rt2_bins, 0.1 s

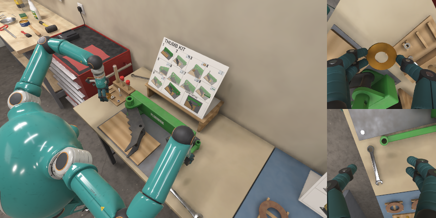R 359 -513 163, -1 0 -100, 98 -17 -1, 98, tips 0 -58 146, 12 57 147, -12 57 147. L 429 100 120, 0 0 -100, 74 68 0, 53, tips 0 36 145, 12 -34 146, -12 -33 146. Base. Camera 81 -682 900, 49 44 -75, 67 -74 0

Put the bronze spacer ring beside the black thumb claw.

0 128 128 128 128 128 128 56 128 128 128 128 128 128 128 128 128 121 112 131 128 128 100 178 128 128 128 128 128 128 128 128 128 128 128 128
